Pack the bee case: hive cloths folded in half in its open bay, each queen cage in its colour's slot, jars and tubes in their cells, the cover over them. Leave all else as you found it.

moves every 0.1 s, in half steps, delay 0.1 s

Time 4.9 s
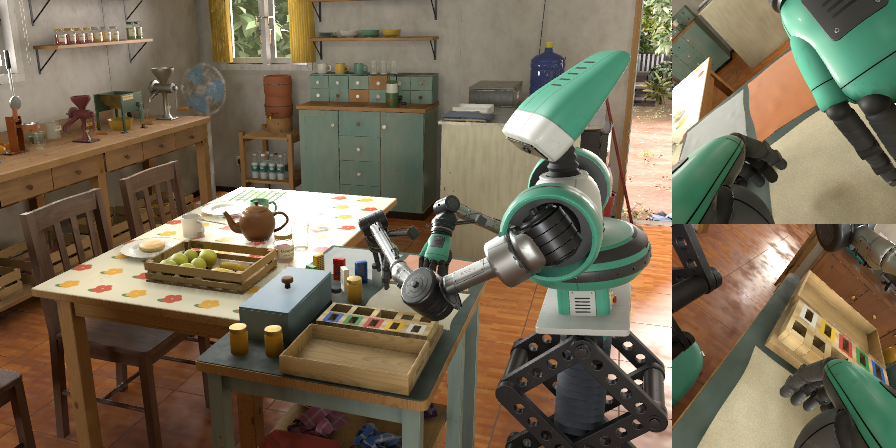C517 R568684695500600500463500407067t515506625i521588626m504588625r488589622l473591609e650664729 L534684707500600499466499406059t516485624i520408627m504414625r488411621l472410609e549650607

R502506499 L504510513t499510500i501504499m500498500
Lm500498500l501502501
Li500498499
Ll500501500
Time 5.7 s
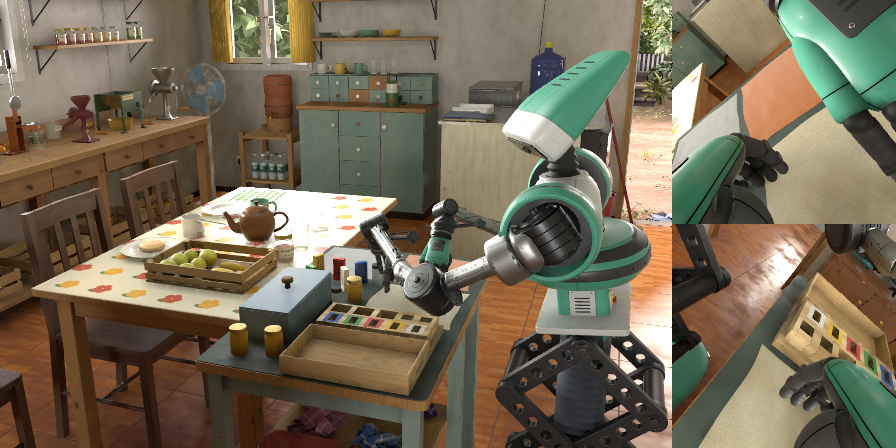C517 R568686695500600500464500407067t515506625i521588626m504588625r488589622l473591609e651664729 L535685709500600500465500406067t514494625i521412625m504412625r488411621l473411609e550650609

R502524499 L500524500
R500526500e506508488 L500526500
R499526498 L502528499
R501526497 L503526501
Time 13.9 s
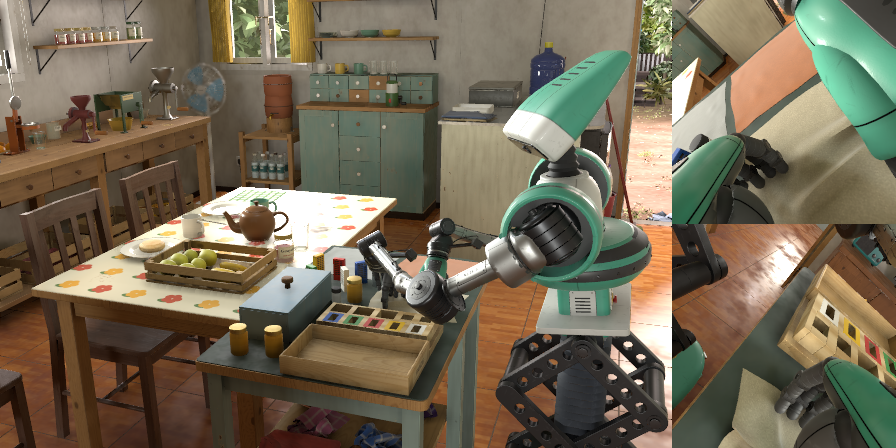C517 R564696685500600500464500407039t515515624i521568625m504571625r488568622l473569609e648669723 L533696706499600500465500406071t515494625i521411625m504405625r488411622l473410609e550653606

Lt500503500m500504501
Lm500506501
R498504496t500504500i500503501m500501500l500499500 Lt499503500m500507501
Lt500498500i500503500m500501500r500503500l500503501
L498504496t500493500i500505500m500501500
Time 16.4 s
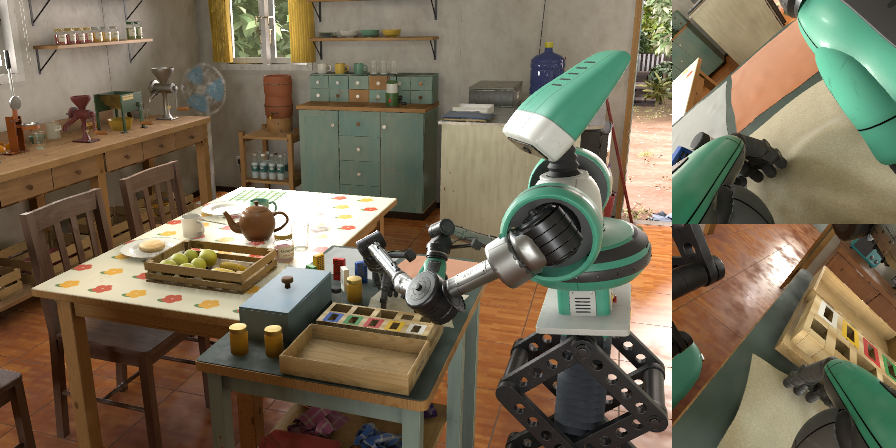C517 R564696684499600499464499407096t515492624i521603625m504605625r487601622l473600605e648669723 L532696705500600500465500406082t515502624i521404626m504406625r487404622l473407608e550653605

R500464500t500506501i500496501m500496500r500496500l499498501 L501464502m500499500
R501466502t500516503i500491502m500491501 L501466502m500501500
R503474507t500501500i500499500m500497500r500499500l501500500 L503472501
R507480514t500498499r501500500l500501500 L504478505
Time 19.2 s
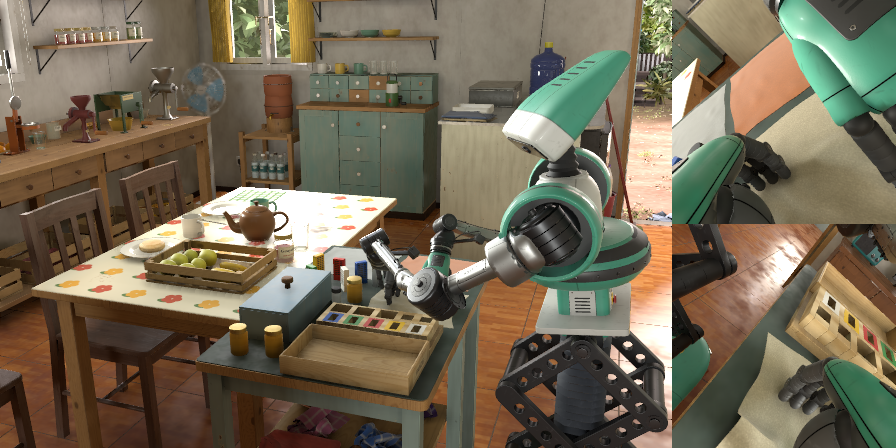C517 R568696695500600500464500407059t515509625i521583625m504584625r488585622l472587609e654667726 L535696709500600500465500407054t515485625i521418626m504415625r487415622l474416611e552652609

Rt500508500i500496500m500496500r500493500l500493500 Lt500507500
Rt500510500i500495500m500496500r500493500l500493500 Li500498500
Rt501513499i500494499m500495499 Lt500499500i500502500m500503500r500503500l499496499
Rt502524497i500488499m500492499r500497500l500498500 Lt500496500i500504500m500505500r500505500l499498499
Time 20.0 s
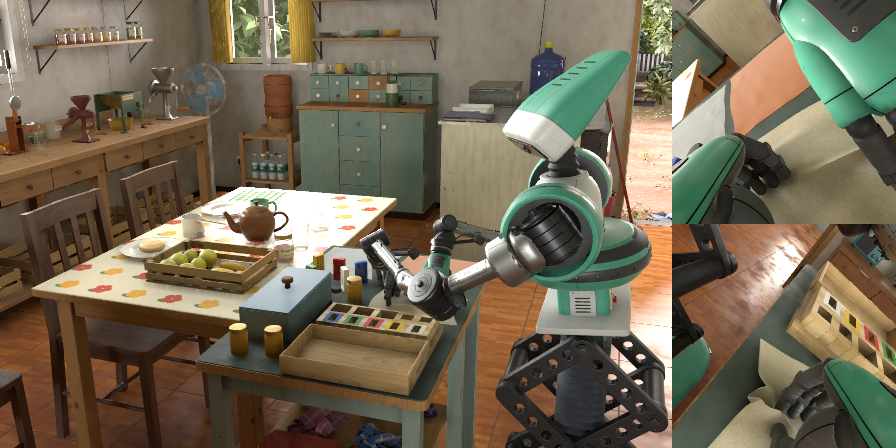C517 R568697695500600500464500407002t517548616i520561622m504568623r488573622l472574609e654667726 L535696709500600500465500407051t515486625i521419626m504421625r488422622l473418611e552652609

Ri500489497m500490499r500490500l501491500 Lt500496500m500505500r500505500l499492498
Rt501509497i500487497m500493500r500492500l501492500 Lt500495500i500505500m500505500r500505500
Rt501511496i500485496m500494500r500494500l500494500 Li500505500m500505500r500505500
Rm500494499r500495500l500495500 Lt500495500i500506500m500505500r500505500
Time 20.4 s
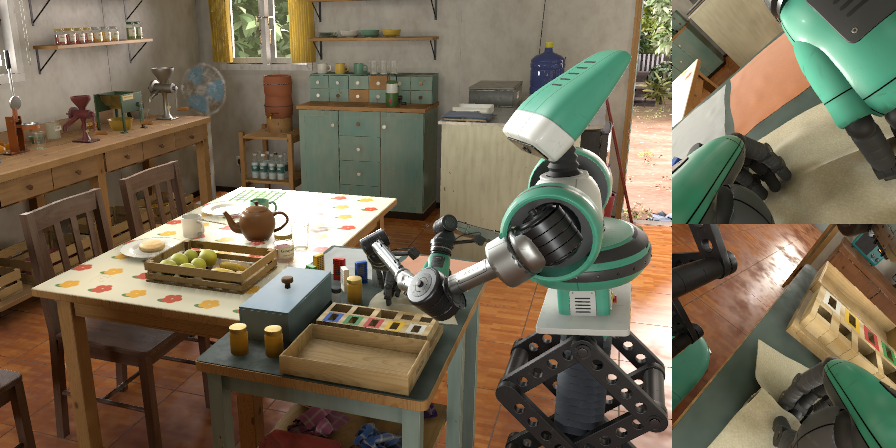C517 R568697695499600500464500407000t518548617i521560624m504560623r488561622l473563609e654667726 L535696709500600500465500407045t515484625i521422626m504426625r488428622l472410609e552652609

Rt501514493i499483494m501493498r500495500l500495500 Lt500495500i500506500m500505500r500505500
Rt501515493i499482494m501492498r500496500l500496500 Lt500495500i500507500m500506500r500505500
Rr500497500l500497500 Lt500494499i500507499r500505500
Rt501516492i499481493m500492497r500497500l500497500 Lt500494499i500508499m500506499r500505500
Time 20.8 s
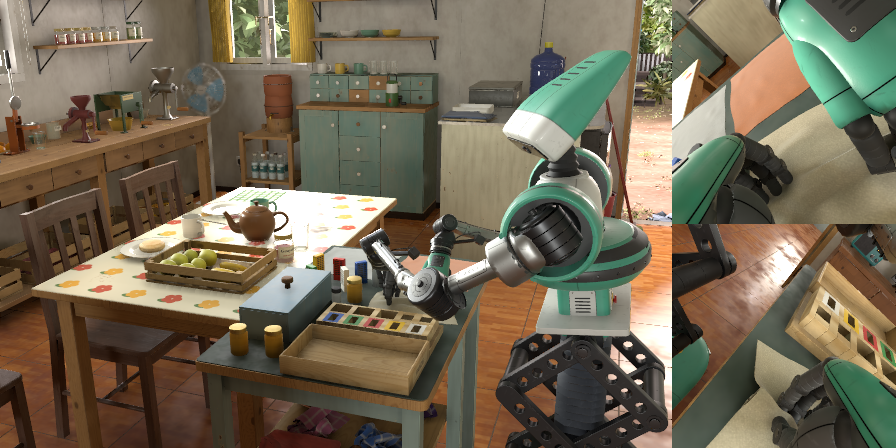C517 R568696695499600500464499407000t519548618i521560625m504558624r488556622l472558609e653667726 L535696709500600500464500407036t515479625i521427626m504431626r488434622l472410609e552652609

Rt501517491i499480492m500491496r500497500l500497500 Li500507499m500506499r500505500
Rt501518491m500491497 Lt500496500i500505500m500501499r500506500
Ri498480492 Li500504500r500506500
Rr500499500l500499500 L499504498t500496500i500504500r500506500
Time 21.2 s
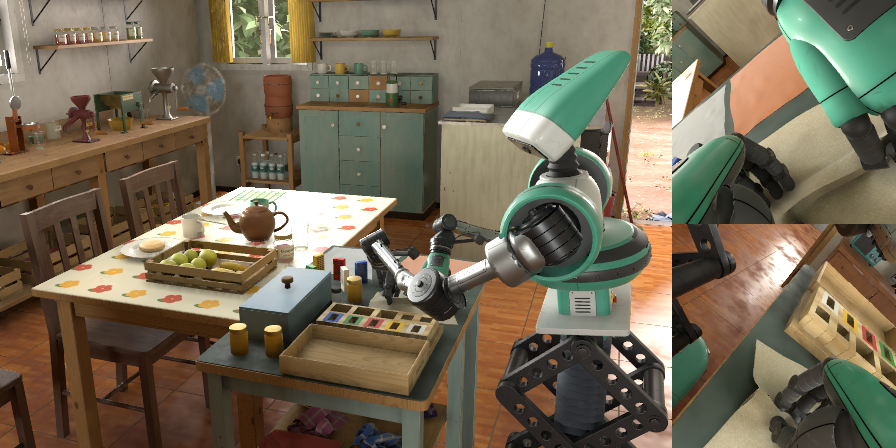C517 R567696695499600500464499407000t520548619i524559625m504555624r488553622l472555609e653667726 L535696709500600500464500407028t515476624i521433626m504433625r488441622l472410609e552652609

Rt499519490i496479492m501492497r500498500l500498500 Lt500495500i500506500r500506500
Rt500520490 Lt500495500r500506500
Rm501492496 Lt500495500i500507500r500506499
Rt499521489i494479491m500492496r500498500l500498500 Lt500495500i500502499r500506499
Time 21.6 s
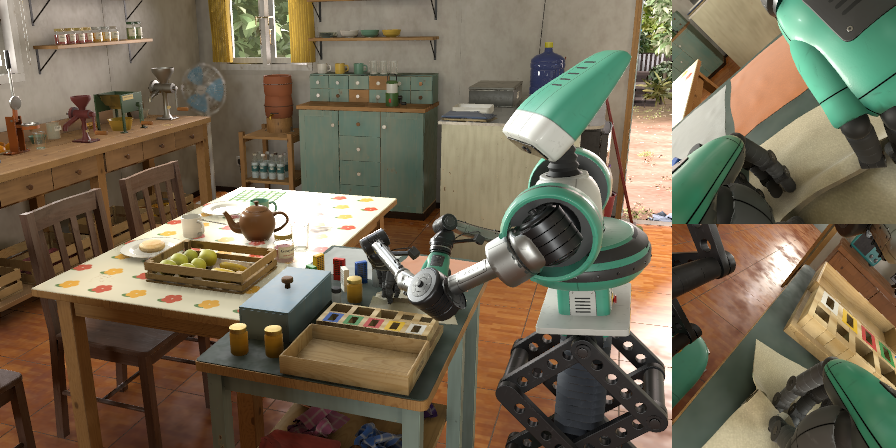C517 R567696695499600500464499407000t521547620i527558626m504553624r488552622l472554609e653667726 L535696709500600500464500407022t515471624i522435626m504432625r488448622l472410609e552652609

Rt499522488m500492496 Lt500496500r500505500
Lt500496500
Ri493478491 Lt500495500r500502500
Rr500499500
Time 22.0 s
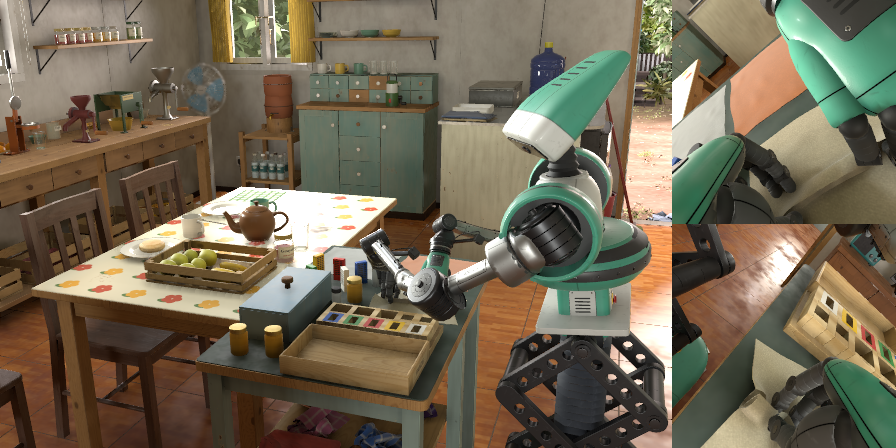C517 R567696695499600500464499407000t521548620i526558626m504550623r488550622l472552609e653667726 L535696709500600500465500406018t515467625i521437625m504432625r488453622l472410609e552652609

Rt499522488l501499500 Lt500495500
Ri496477490m501496498 Lt500494499
Lt501493499
Rt501523487
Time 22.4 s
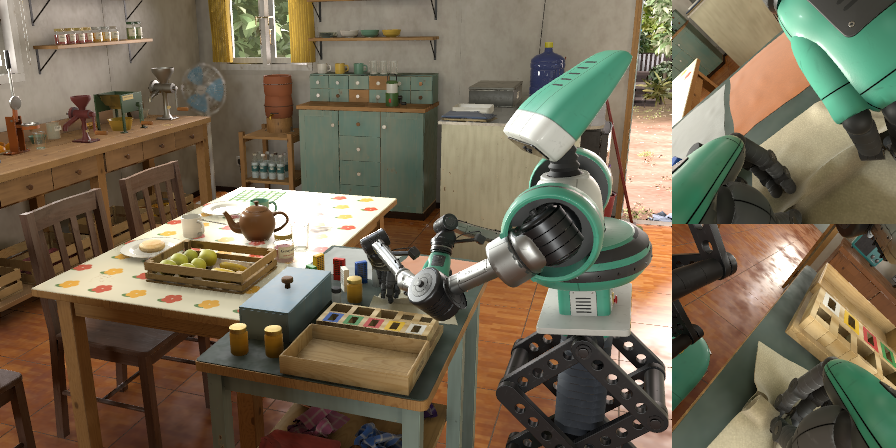C517 R568696695499600500464499407000t519547620i524558626m505549623r488549622l473551609e653667726 L535696708499600500465499406016t515465625i521437625m504432625r488453622l472410609e552652609

Rr500499500 Lt501491497i499503499m500501500r500486500
Rm500495498 Lt502478491i499511497m500505499r500487500l500501500
Lt504467484i499517494m500509498
Lt504472484i499517494m500508497l500502501
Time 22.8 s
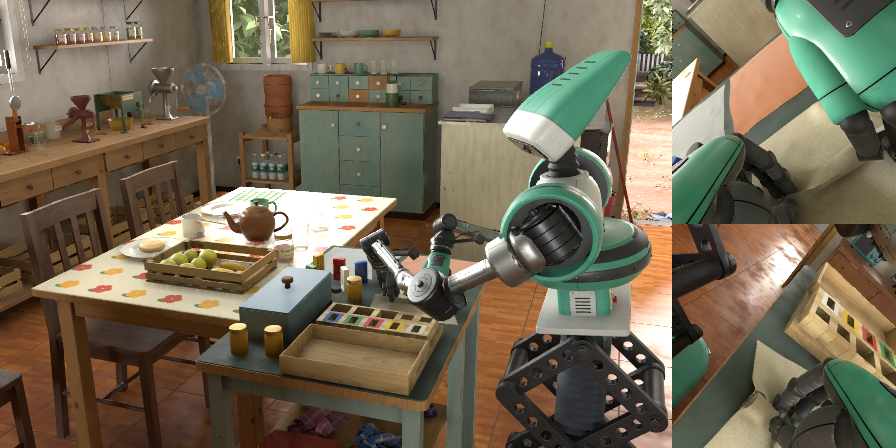C517 R568696695499600499464499407000t520548620i524558626m504549623r488549622l473551609e653667726 L535696709499600500465500407000t516453621i521441624m504436624r488441622l472411609e552652609

Rl500499500 Lt504476486l501503501
Lt504477486m500504498
Ll501501500
hold
hold
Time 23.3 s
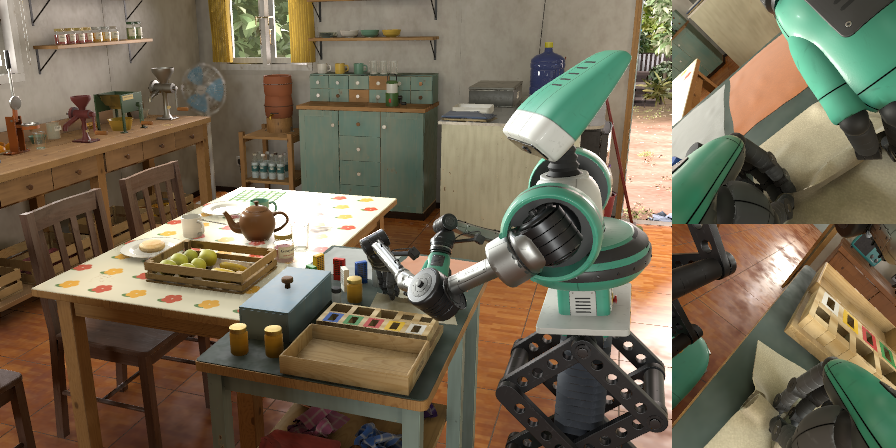C517 R568696695499600500464499407000t520547620i524558626m504548623r488549622l473550609e653667726 L535696709500600500464500407000t515451621i520440625m504438623r488440622l473413610e552652609

Lr500501500
Ll500501500
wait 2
R503502501 L500498500
R503496501 L500492500
R501488502 L498484501l500501500
R501480502 L500478500i500517493
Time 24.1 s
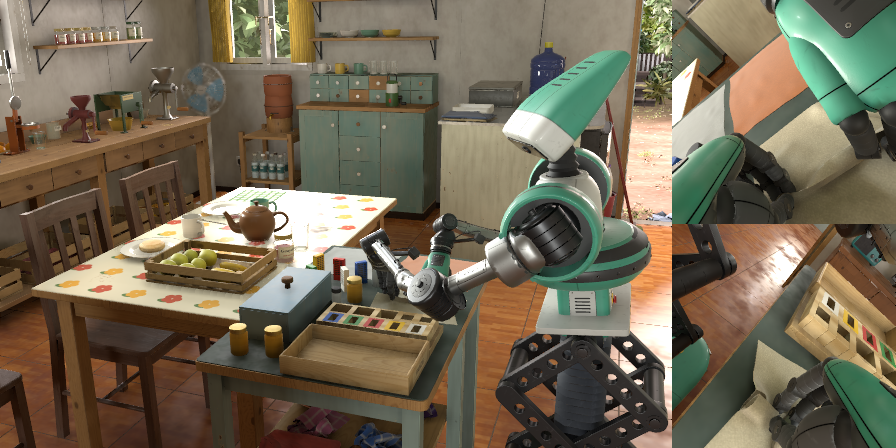C517 R568695695500600500464500407000t520548620i525558626m504548623r488549622l473550609e653666727 L535695709500600500465500406000t515451620i520440625m504438623r488441622l472414610e551652609

R503476501 L500474500
R503472501 L500472500
R500468500i495476490 L499468498
R500464500 L499466498
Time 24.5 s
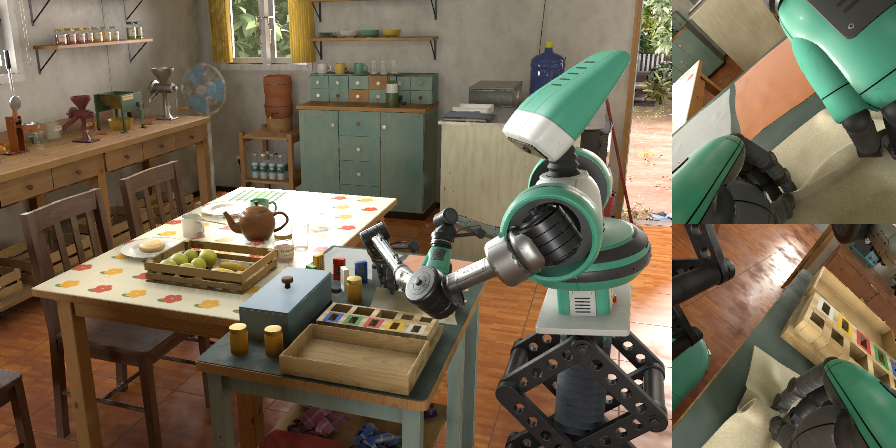C517 R568690695500600500464500407000t520548620i525558626m504548623r488549622l473550609e652665728 L535690709500600500465500406000t515451620i521440625m504438623r488441622l472415610e550650609

R499460498 L499462498
R501458497t501524487r500499500e484498503 L498458496
R501452497i498475489e479498503 L498452492
R500448496m500496498 L497448490
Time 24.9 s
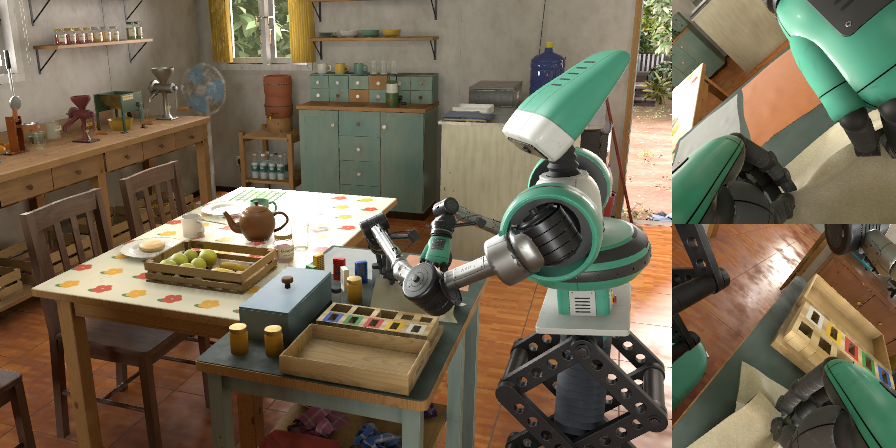C517 R568682695500600500464500407000t518548620i521559627m504548623r488548622l473550609e649665729 L535682708500600500465500406000t515451620i521440625m504438623r488441622l472415610e548648608

R498444496l500499500 L497444490
R499444494m501495497 L496442491
R499442494i496474489e473480522 L496442491
R499442494r500499500e475468530 L495442489
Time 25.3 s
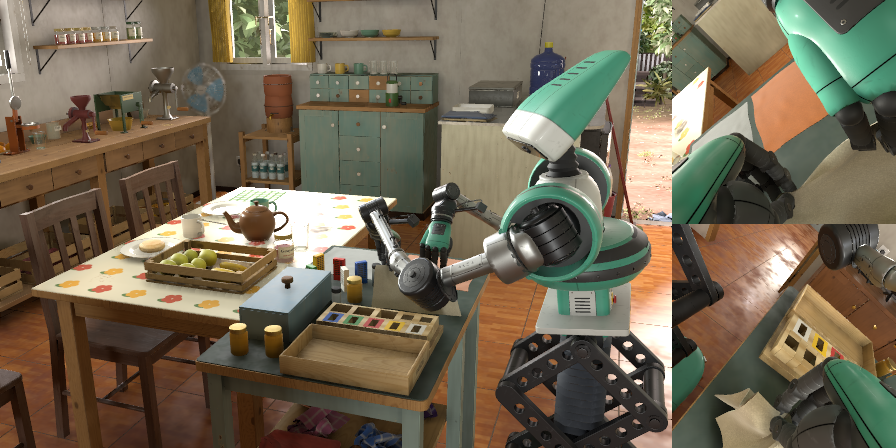C517 R568670694500600500464500407000t519548621i523559627m504548623r488548622l473549609e643662732 L534670706500600500465500406000t515451620i521440625m504438623r488441622l472415610e546644608

R499444494t501524486e475468527 L495442489
R499448494e477470522 L495446489
R500468496e485480516 L498468492
hold
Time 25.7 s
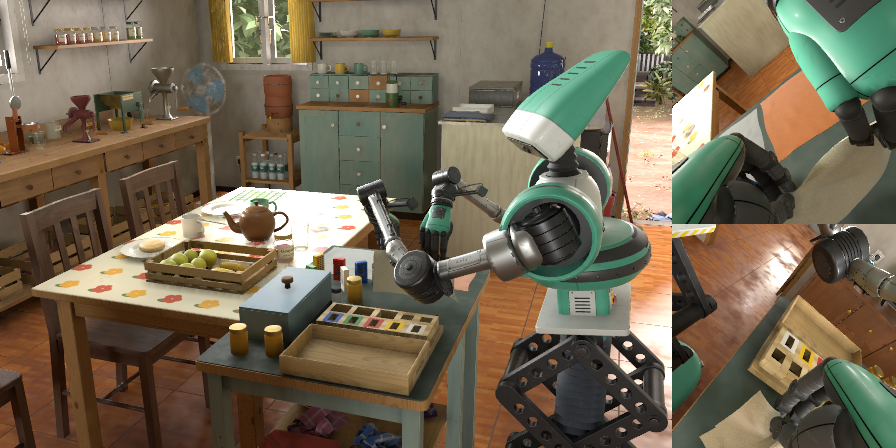C517 R567659693500600500464500407000t519548621i523559627m505548623r488547622l473549609e639656737 L533659704500600500465500406000t515451620i522440625m504438623r488441622l472415610e544640608

R502500499
hold
hold
hold
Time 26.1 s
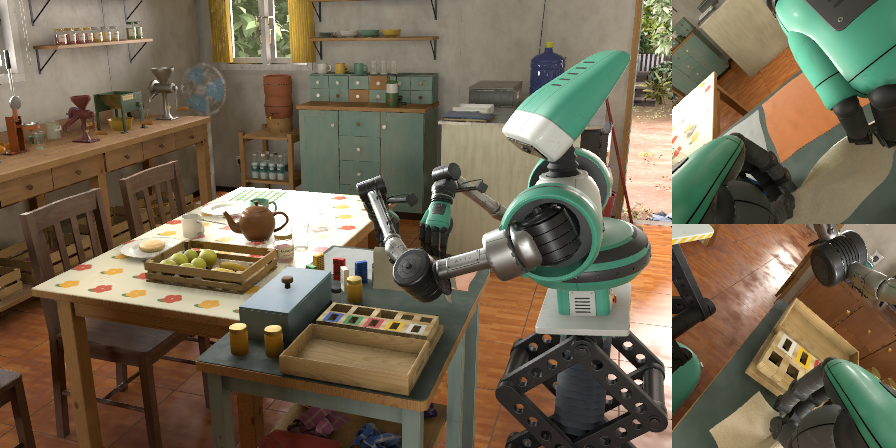C517 R568659693500600500464500407000t519548621i523559627m505548623r488547622l473549609e639656737 L533659704500600500465500406000t515451620i522440625m504438623r488441622l472415610e544640608

hold
hold
hold
hold
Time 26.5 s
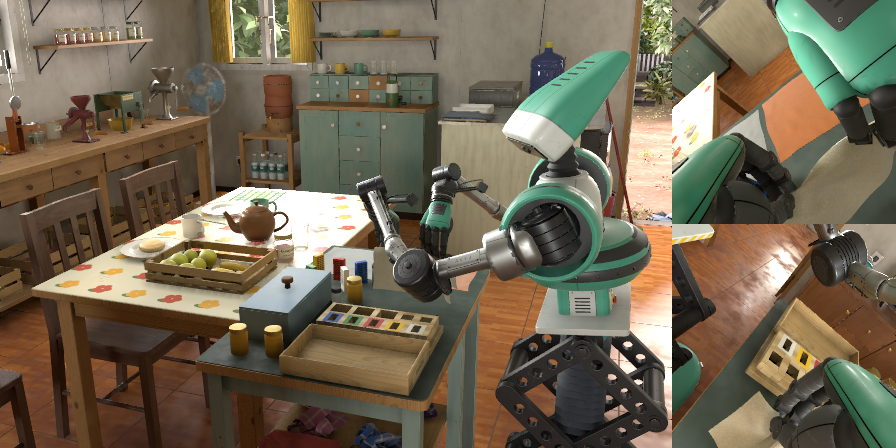C517 R568659693500600500464500407000t519548621i523559627m505548623r488547622l473549609e639656737 L533659704500600500465500406000t515451620i522440625m504438623r488441622l472415610e544640608

hold
hold
hold
hold
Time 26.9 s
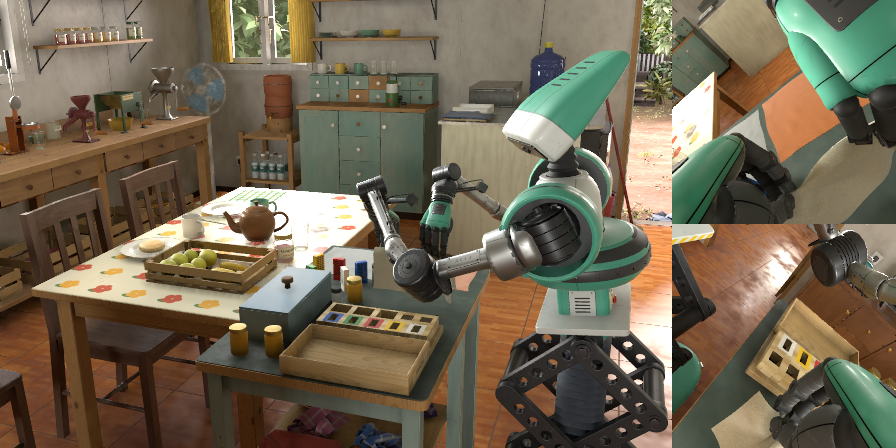C517 R568659693500600500464500407000t519548621i523559627m505548623r488547622l473549609e639656737 L533659704500600500465500406000t515451620i522440625m504438623r488441622l472415610e544640608

hold
hold
hold
hold
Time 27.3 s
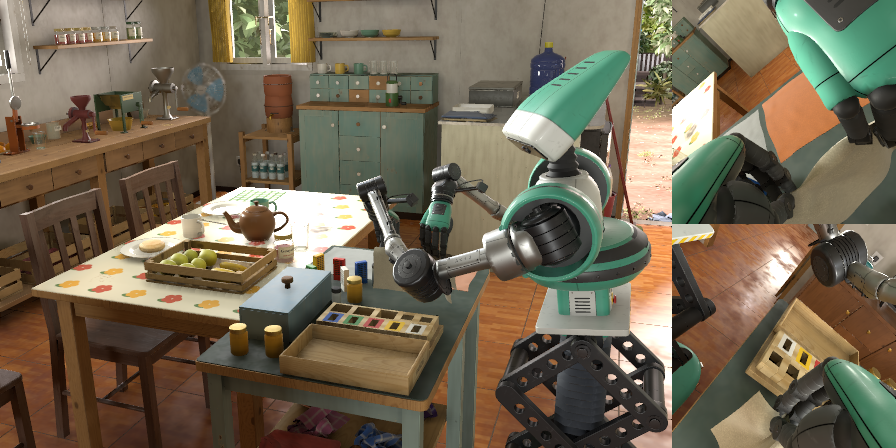C517 R568659693500600500464500407000t519548621i523559627m505548623r488547622l473549609e639656737 L533659704500600500465500406000t515451620i522440625m504438623r488441622l472415610e544640608

hold
hold
R489490481 L487492482
R475482463 L473484462
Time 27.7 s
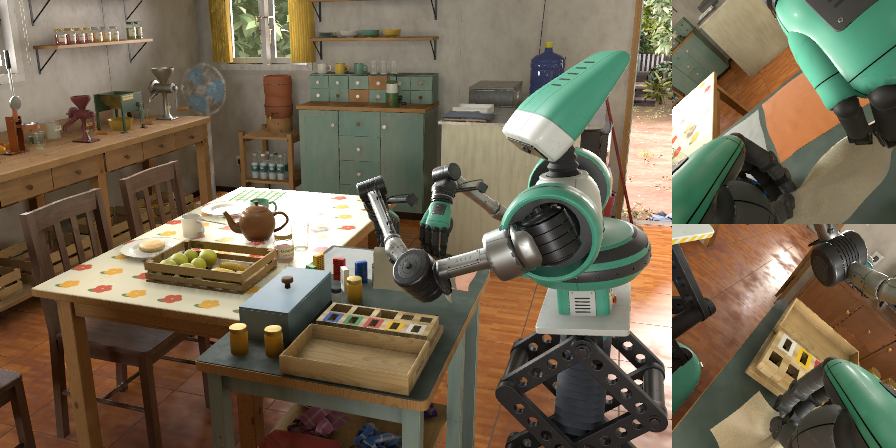C517 R567659693500600500464500407000t519548621i523559627m505548623r488547622l473549609e638656737 L533659704500600500465500406000t515451620i522440625m504438623r488441622l472415610e543640607

R468478451 L464480449e480492463
R466480448 L462480445
R465480446 L462480445
R466482443 L463482442
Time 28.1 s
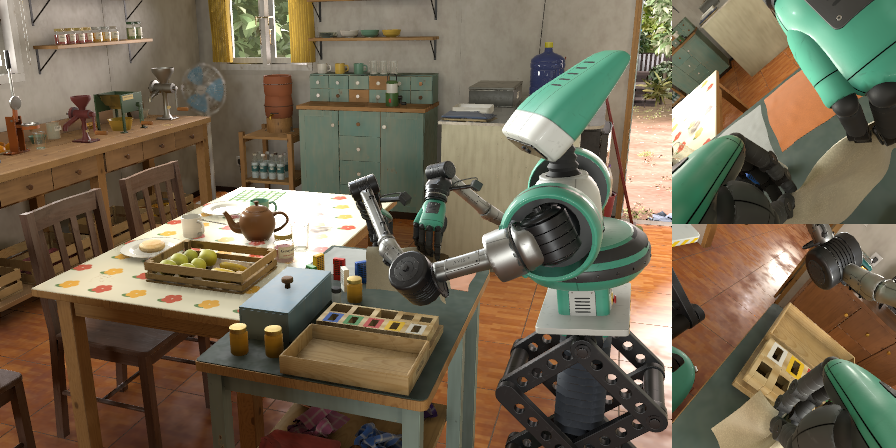C517 R561655683500600500465500406000t519548621i523559627m505548623r488547622l473549609e625656734 L526655694500600500465500406000t515451620i522440625m504438623r488441622l472415610e540640599

R465484441 L461486439
R463488438 L461488437
R463492433 L459492433
R462494430 L458496431
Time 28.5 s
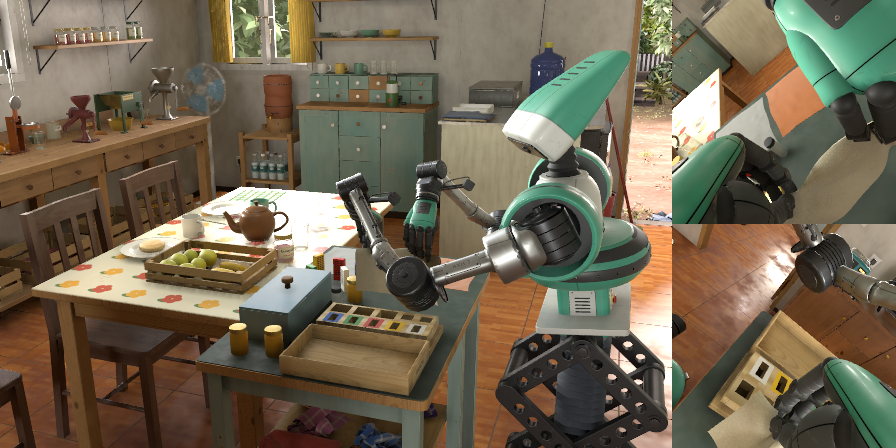C517 R553652671500600500465500406000t519548621i523559627m505548623r488547622l473549609e613655728 L518652682500600500465500406000t516451620i522440625m504438623r488441622l472415610e538640591

R462498427 L458498427
R461498423 L456500423
R462500421 L455500422
R462500421e452496448 L458502423
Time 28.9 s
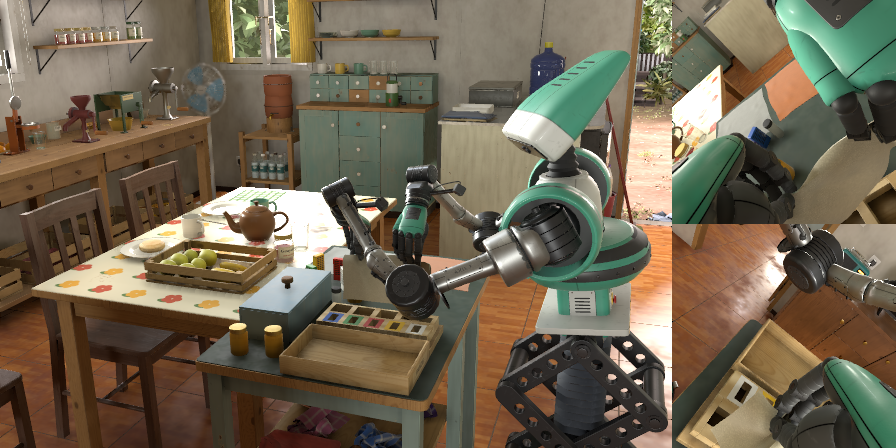C517 R545652656500600500465500406000t519548621i523559627m505548623r487548622l473549609e601653719 L510652667500600500465500406000t516451620i522440625m504438623r488441622l472415610e537641580

R466500425e459490456 L462502427
R470500430e461476474 L465502432
R475502439e467466492 L469502441
R479506448r500499499e472468493 L475504448
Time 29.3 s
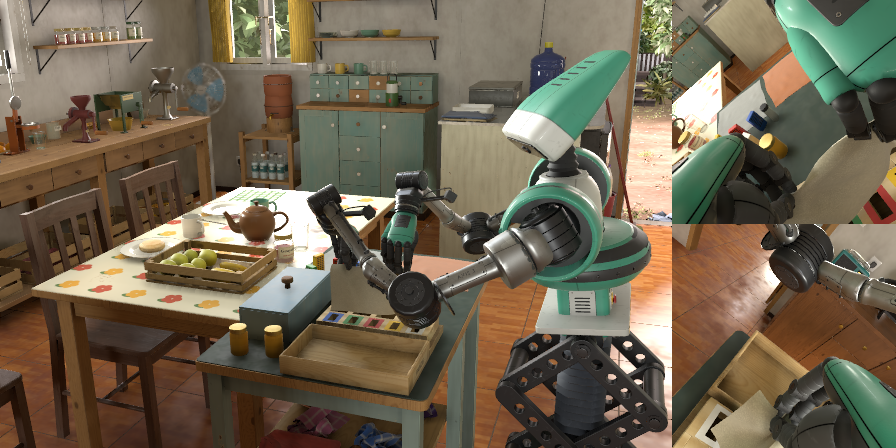C517 R538652642500600500465501406000t519548621i523559627m505548623r487548622l473549609e593648713 L502652652500600500465500406000t516451620i522440625m504438623r488441622l472415610e537641572

R484510454e480482487 L478510455
R486516458 L481516460
R488520461 L483520466
R491522467 L485522469
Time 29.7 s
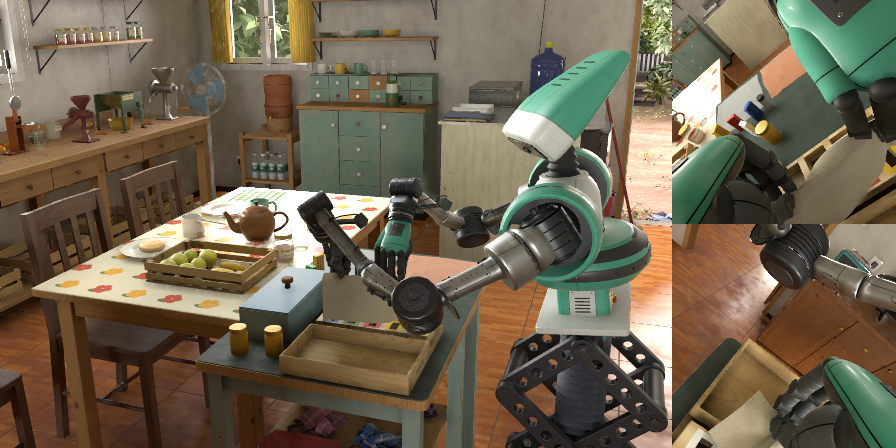C517 R534655633500600500465500406000t519548621i523559627m505548623r487548622l473549609e589646709 L498655643500600500465500406000t516451620i522440625m504438623r488441622l472415610e538641566

R495524471 L490526474
R498522477 L492524479
R500514487 L494514487
hold
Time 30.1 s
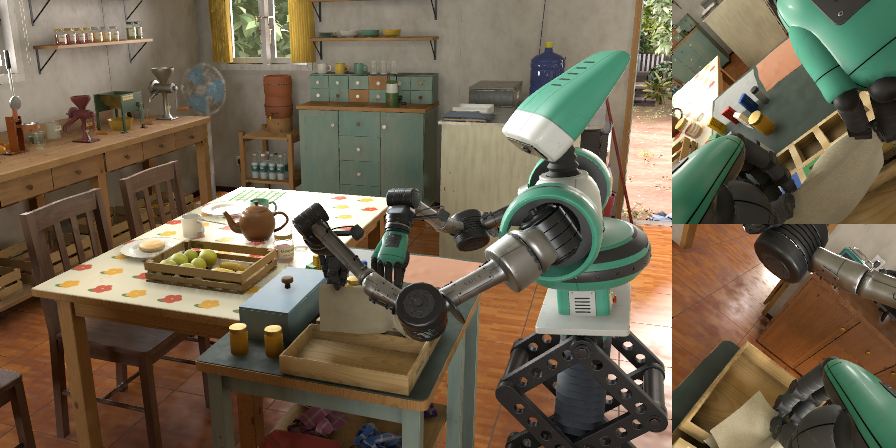C517 R532660628500600500465500406000t519548621i523559627m505548623r487548622l473549609e589647707 L497660638501600500465500406000t516451620i522440625m504438623r488441622l472415610e540643563

hold
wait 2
L498500501501500502500
hold
hold
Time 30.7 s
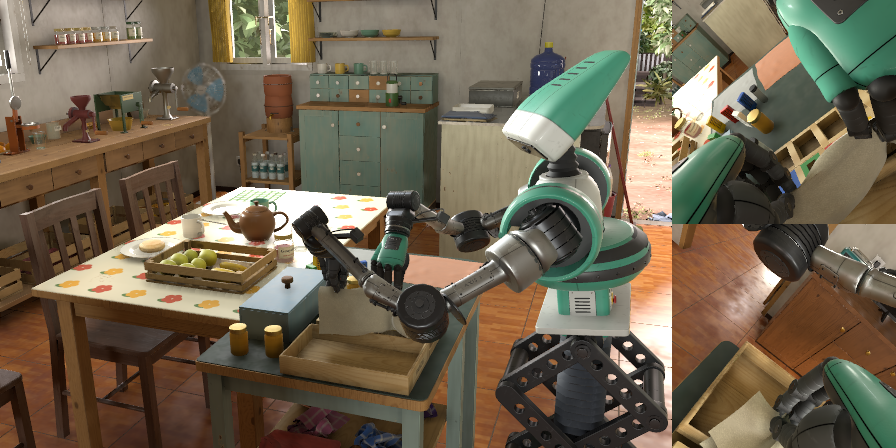C517 R532660628500600500465500407000t519548621i523559627m505548623r487548622l473549609e589647707 L497660638500600500465500406000t516451620i522440625m504438623r488441622l472415610e540643563

hold
hold
L497498499
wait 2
R501506493 L496506497
R498516486 L494514492
R497522479 L493522486
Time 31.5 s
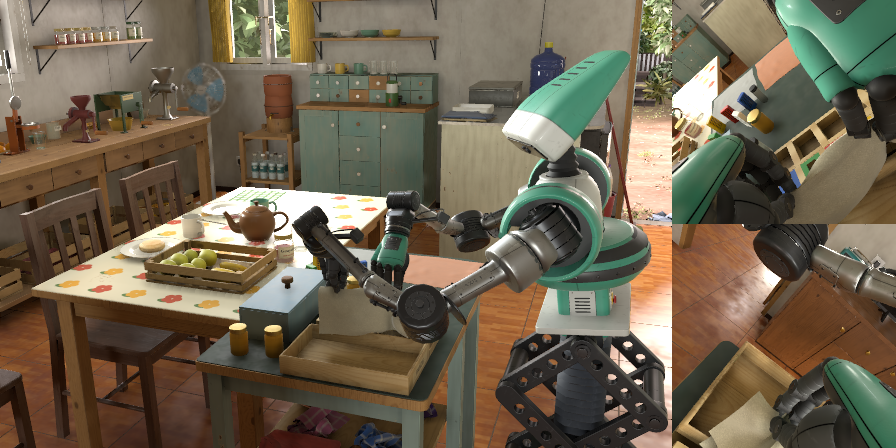C517 R532661627500600500465500407000t519548621i523559627m505548623r487548622l473549609e589648706 L496661638500600500465500406000t516451620i522440625m504438623r488441622l472415610e540643563

R496524478 L491526482
R495526476 L490528480
R495528476 L490528480
R494528474 L490528478
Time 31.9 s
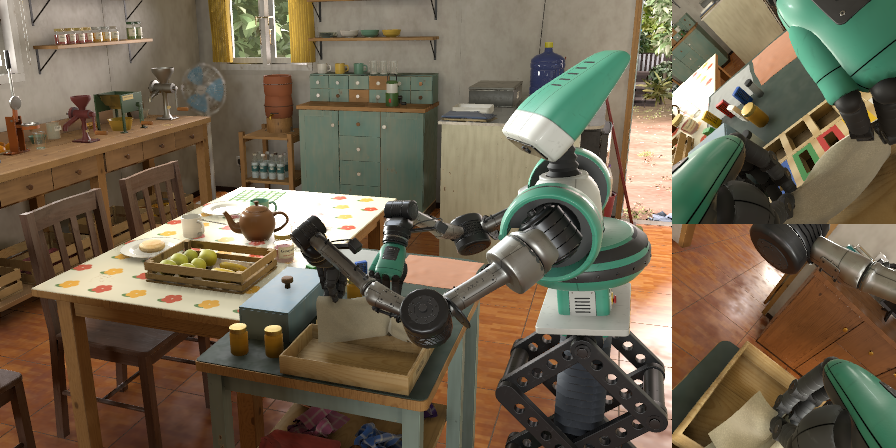C517 R530666623500600500465500406000t519548621i523559627m505548623r487548622l473549609e588649703 L495666634500600500465500406000t516451620i522440625m504438623r488441622l472415610e542645560

R493530472 L489530477
R493530472 L488530475
R493530472 L488530475
R492530470 L488530475
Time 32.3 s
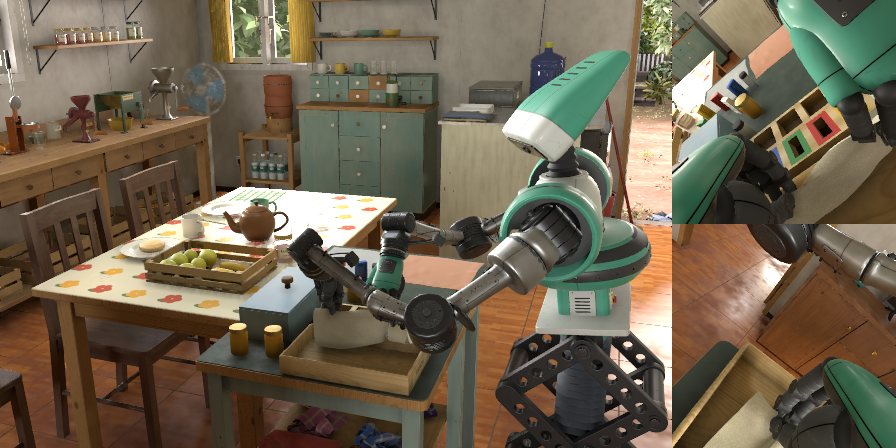C517 R528672618500600500464500407000t519548621i523559627m505548623r487548622l473549609e588651699 L493673629500600500465500406000t516451620i522440625m504438623r488441622l472415610e544646557

R491530469e494500483 L487530473
R493530468e490490489 L489530472
R492530470e486482494 L487528473
R492528470e486478494 L487526473
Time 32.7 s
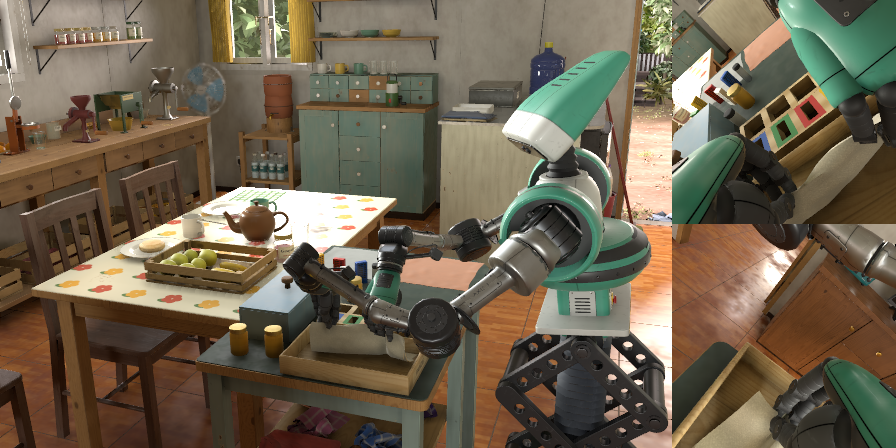C517 R526679612500600500465500406000t519548621i523559627m505548623r487548622l473549609e586649696 L491679623500600500465500406000t516451620i522440625m504438623r488441622l472415610e545647555

R491526469e484478490 L489528472
R493524468e485478487 L490526474
R494526470e487480486 L488526475
R493524472e486480485 L489524477
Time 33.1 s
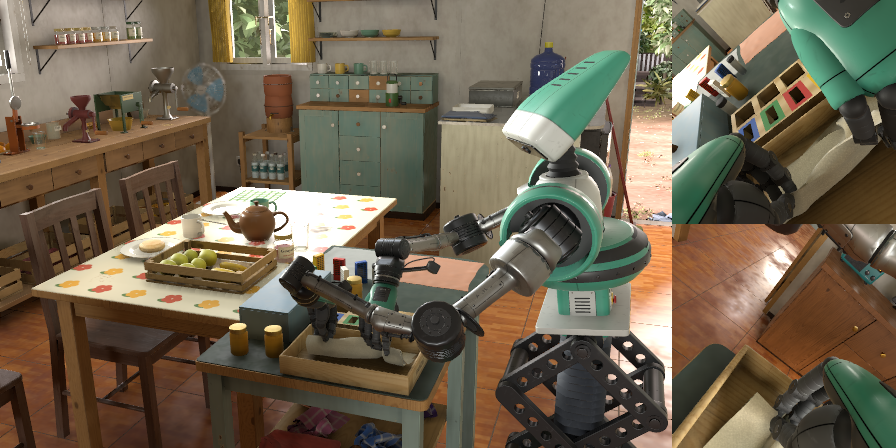C517 R524684606500600501464500407000t519548621i523559627m505548623r487548622l473549609e582644693 L489684618500600500465500406000t516451620i522440625m504438623r488441622l472415610e546648553

R493524472e486480485 L490524478
R494522474e488480484 L490522480
R495522476e489480486 L490522480
R498514483e493486490 L493514486
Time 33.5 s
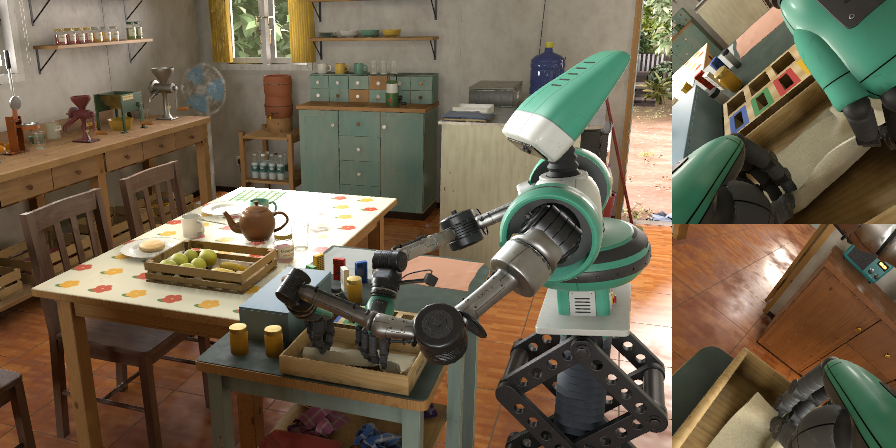C517 R522689601500600501464500407000t519548621i523559627m505548623r487548622l473549609e580640690 L487689613500600500465500406000t516451620i522440625m504438623r488441622l472415610e547648552

Re497494495 L496508495
R503500496
hold
hold
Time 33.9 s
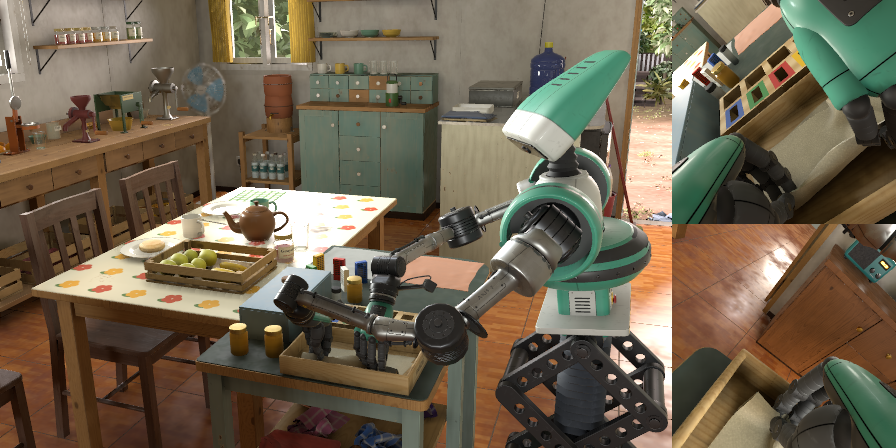C517 R521691600500600500464500407000t519548621i523559627m505548623r487548622l473549609e579639689 L487691612500600500465500406000t516451620i522440625m504438623r488441622l472415610e547648552

hold
R504498498t501523487i497475489 Lt504478488
R504498500t499514493i497481492m500499499r500503500l499503500e496492506 L499498503t503479488i498516494
R505498502t497495501i498494497m499508502r500506499l499508500e495490509 L500496504t502487493i498512496m500503500r500499500l500506501
Rt497489503i499497498r500510500l499511501 Lt500505501i499504499m500501501r500497500l500514500
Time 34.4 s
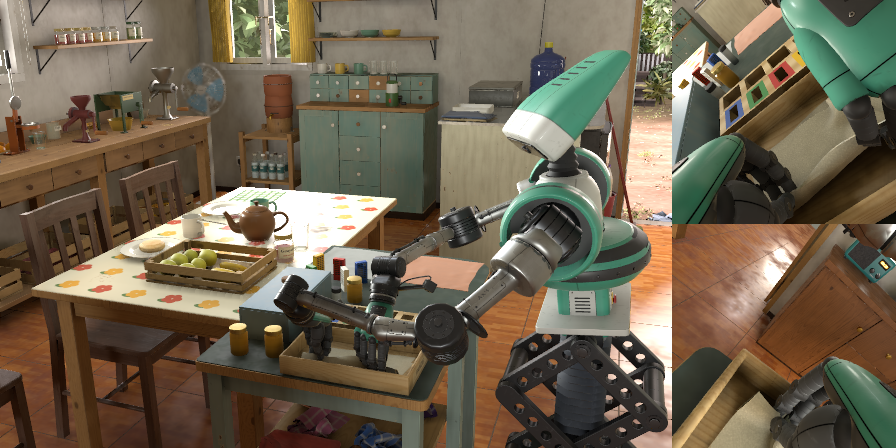C517 R521691600500600500464500407000t518548621i521560627m504548623r487549622l472550609e579638690 L487691612500600500465500406000t515450621i521440625m504438623r488441622l472415610e547649552

R504496500t496481504i500502498m500515503r501508500l500512500 L500496504t500519504i500496501m500497502r500494500l500516500
R503496501t497485504i500499499m500509502r500506500l501505500 L500496504t500519504i500498501m500499502r500497500l500512500
R502494504t499488502i500507500m500509501r500508500l501506499 L502496504t500522503i500491501m500493501r500493500l500502499
R502492504t500497500i500503500m500502500r500505500 L502494504t500507501i500498500m500499500r500499500l500502499
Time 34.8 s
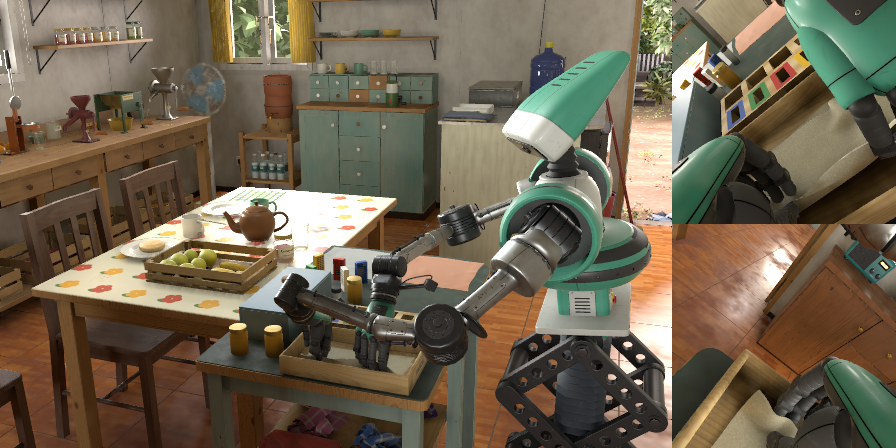C517 R522690600500600500464500407014t515532625i521560625m504561626r488558621l472562610e579638691 L487690613500600500465500406015t515467624i521437626m504437625r488436622l472432610e547648552

R501486502t500495499i500508500m500506499r500509500l500508500 L502488504t500507500i500494500m500494500r500494500l500496499
R501480502t500501499i500502500m500500499r500502500l500502500e495482507 L502478504t500500499i500499500m500499500r500499500l500499500
R502470504t500495500i500506500m500505500r500507500l500506500e494476510 L502468504t500506500i500493500m500493500r500493500l500493500
R503462505t500498500i500502500m500502500r500503500l500503500e493476512 L503462505t500501500i500499500m500499500r500499500l500499500
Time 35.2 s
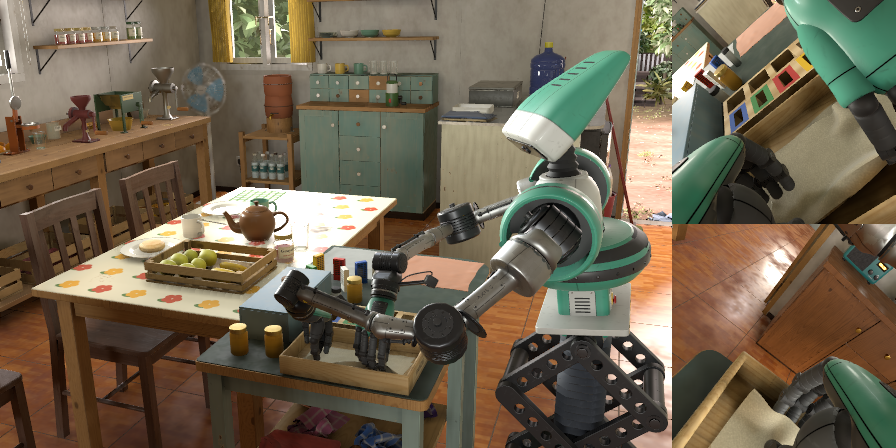C517 R522687601500600500464500407023t515528624i521566625m504566625r488566621l472568609e578635692 L487687613500600500465500406027t515474624i521432626m504432625r488432622l472430609e547647552

R505458511t500492500i500508500m500508500r500508500l500508500e493470519 L505458511t500506500i500494500m500494500r500494500l500494500
R506456517t500498500i500502500m500502500r500502500l500502500e493462526 L511458517t500502500i500498500m500498500r500499500l500498500
R510454526t500493500i500506500m500506500r500506500l500506500e497464535 L512452525t500507500i500493500m500493500r500493500l500493500
R514454533t500497500i500502500m500502500r500502500l500502500e503474539 L516454532t500501500i500499500m500499500r500499500l501499500
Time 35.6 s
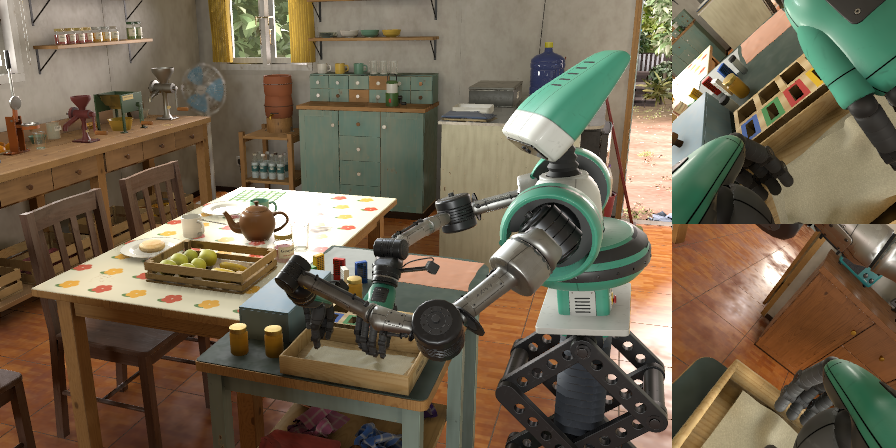C517 R523678603499600500464500407033t515523624i521571625m504571625r488572622l472574609e577628697 L488679616500600500465500406037t515479624i521427626m504427625r488427622l472425609e545646552

R514452538t500492500i500507500m500508500r500507500l500508500e506478539 L517452536t500506500i500494500m500494500r500494500l501494500
R513454536t500490500i500509500m500510500r500509500l500509500 L517454536t500508500i500492500m500492500r500492500l500492500
R509472522 L511472523
R504488509i500505500
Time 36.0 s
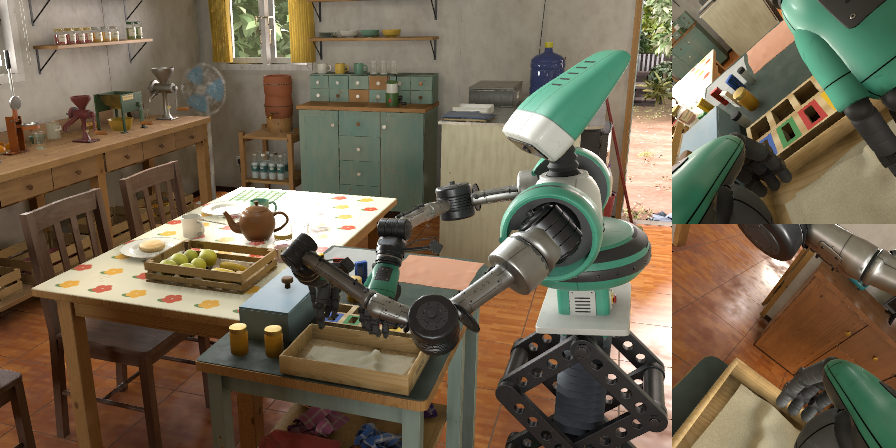C517 R526669610499600500464500407051t514514624i521580625m504580625r487580622l472583609e578624705 L492669623500600500465500406052t515486624i521420626m504419626r488419622l472416610e543644555

Rm500501500
R499500498
hold
hold
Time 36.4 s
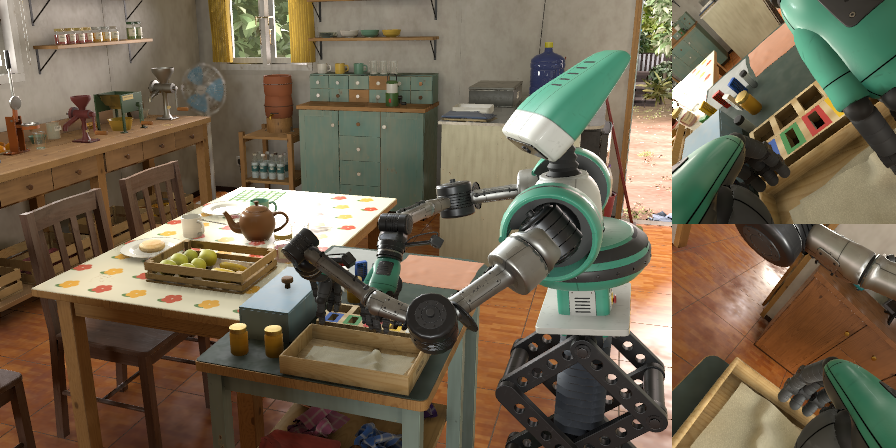C517 R526669611500600500464500407057t514510624i521583625m504583625r487583622l472585609e578624705 L492669623500600500465500406057t515489624i521417626m504417625r488416622l472414609e543644555

hold
hold
R504506498t501502500i500499500r500497500l500498500 L502506499t500498500r500503500l500503500
R505512497t501510500i500496500m500498500r500494500l500494500 L502512499t501491500i500503500m500502500r500506500l500506500
R507516497t500503500i500498500r500498500l500499500 L503516501t500497500i500502500r500502500l500501500
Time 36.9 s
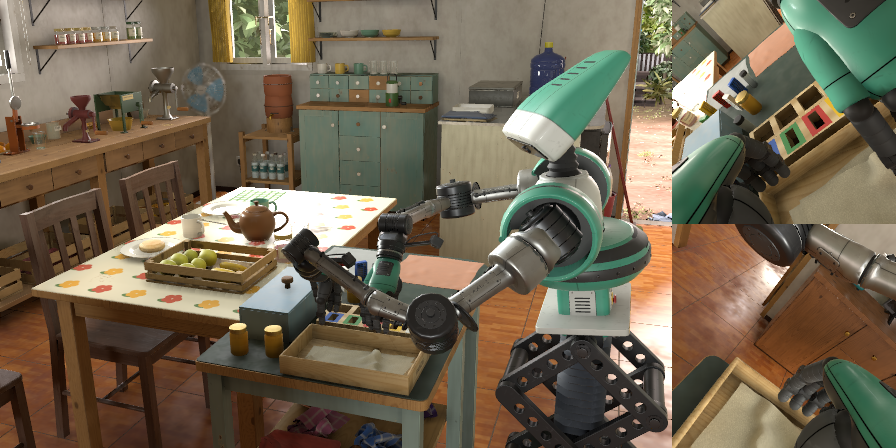C517 R526670610500600500464500407056t515511624i521582625m504583625r487582622l472584609e578625705 L492670623500600500465500406056t515488624i521417626m504417625r488418622l472416609e544645555

R507518497t500505500i500495500m500495500r500495500l500496500 L503516501t500495500i500507500m500505500r500505500l500504500
R507520497t500504500i500495500m500495500r500495500l500496500 L503518501t500496500i500505500m500505500r500505500l500504500
R507520497t500507500i500493500m500493500l500493500 L504520500t500496500i500507500m500507500l501507500
R507520497t500504500r500495500 L504522500t500496500i500506500r500506500
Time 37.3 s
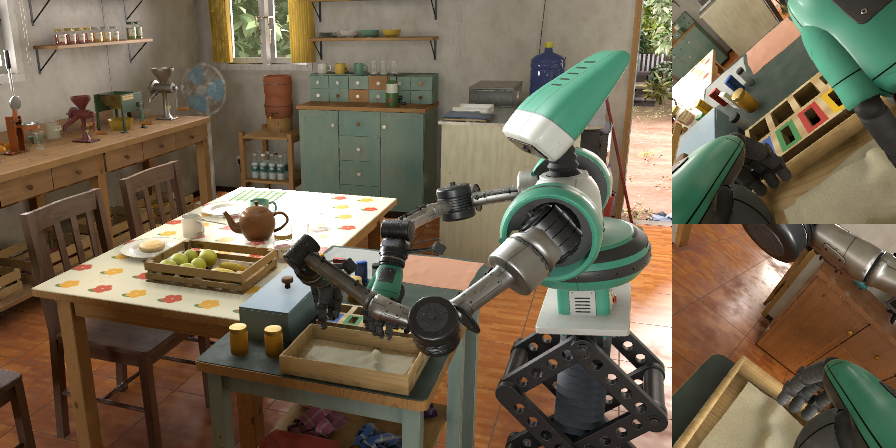C517 R528674610500600500464500407044t515518624i521576625m504578625r488576622l472578609e579627704 L492673623500600500465500406044t515482624i521423626m504422625r488424622l472422609e545646554

R505522497t500505500i500493500m500493500r500495500l500496500 L503522501t500494500i500506500m500507500r500506500l500506500
R505522497r500495500l500495500 L502522499i500506500r500506500l500504500
R505522497t500506500i500493500m500493500r500493500l500493500 L502522499t500494500i500507500m500507500r500506500l500506500
R505524496t500510500i500495500m500493500 L502524499t500494500i500507500m500505500r500506500
